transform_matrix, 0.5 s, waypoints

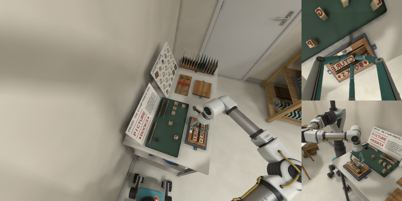R 584 -244 68, 4 -2 -100, 38 -92 3, 33, tips 0 -24 200, 16 10 199, -21 14 200. Camera 187 5 935, 53 11 -84, 20 -98 -1
matrix: 0.924 0.381 0.040 0.584 0.382 -0.924 -0.020 -0.244 0.030 0.034 -0.999 0.068; gripper: 0.033; thumb: 0.000 -0.024 0.200; index: 0.016 0.010 0.199; middle: -0.021 0.014 0.200

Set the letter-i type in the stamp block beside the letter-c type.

matrix: 0.938 0.343 0.057 0.683 0.345 -0.939 -0.016 -0.083 0.048 0.034 -0.998 0.066; gripper: 0.034; thumb: 0.000 -0.023 0.199; index: 0.020 0.011 0.199; middle: -0.020 0.012 0.200
